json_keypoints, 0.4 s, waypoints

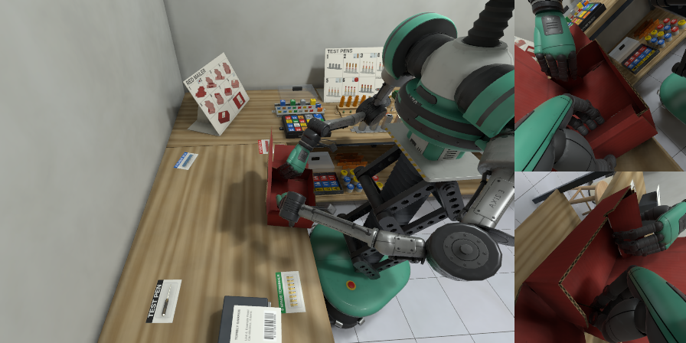R 424 -83 48, 52 -25 -82, 24 96 -15, 0, tips 17 40 124, 22 52 126, 2 48 124, -12 45 120, -27 49 109. L 431 110 36, 0 -1 -100, 14 99 -1, 45, tips 15 -21 124, 21 -81 125, 4 -82 125, -12 -80 122, -28 -80 109. Base. Camera 565 583 713, -3 -72 -69, -100 5 -1
{"right": {"points": [361.9, -52.7, 146.0, 421.6, -92.7, 49.4, 426.4, -73.5, 46.5], "thumb": [16.7, 39.8, 123.6], "index": [21.7, 52.5, 126.3], "middle": [2.1, 48.4, 123.8], "ring": [-11.9, 45.1, 120.4], "little": [-27.5, 49.1, 109.2]}, "left": {"points": [430.9, 111.7, 155.9, 435.5, 142.3, 35.4, 426.1, 77.7, 36.4], "thumb": [15.3, -21.0, 123.5], "index": [20.8, -81.0, 125.1], "middle": [4.1, -81.5, 124.8], "ring": [-12.4, -79.6, 121.6], "little": [-27.6, -79.6, 109.4]}, "base": [0.0, 0.0, 0.000]}

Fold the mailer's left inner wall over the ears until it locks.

{"right": {"points": [363.4, -53.4, 144.5, 423.3, -93.2, 47.9, 428.0, -74.0, 45.0], "thumb": [19.2, 80.8, 97.6], "index": [17.6, 24.3, 111.2], "middle": [5.2, 39.2, 117.9], "ring": [-11.5, 42.2, 119.2], "little": [-28.0, 48.8, 109.1]}, "left": {"points": [431.4, 113.5, 155.9, 435.5, 145.1, 36.0, 426.5, 82.9, 35.8], "thumb": [15.3, -21.5, 123.9], "index": [20.8, -78.3, 125.3], "middle": [4.4, -80.5, 125.3], "little": [-27.6, -79.3, 109.3]}, "base": [0.0, -0.1, 0.000]}
